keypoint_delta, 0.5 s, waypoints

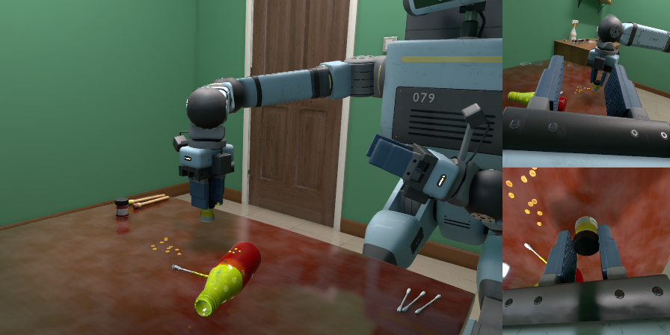R -78 243 785, 0 100 0, 65 0 76, 27. L 199 115 644, -92 -34 18, 19 0 98, 49. Camera 326, 1 22 98, 100 -3 0

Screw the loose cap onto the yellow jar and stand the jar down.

R496538503518500519482500482 L500500500500500500500500500
